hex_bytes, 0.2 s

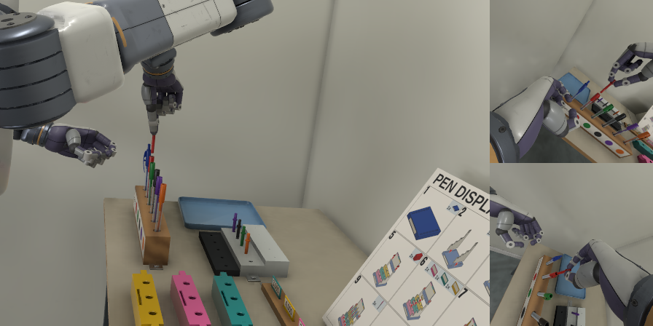R -154 259 1292, 9 100 1, 2 -2 100, 0, tips 15 38 124, 16 56 124, 6 44 66, -10 42 58, -21 41 53. L -255 346 1323, 77 34 -54, -58 0 -82, 7, tips 18 -31 106, 18 -63 108, 6 -44 74, -10 -41 66, -22 -39 60. Camera 1245, 3 23 97, 99 -13 0

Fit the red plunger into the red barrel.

802800812800800800FFF800800800800800800800800800800800800800800800800800800800800800ECC800800800800800800800800800800800800800800800
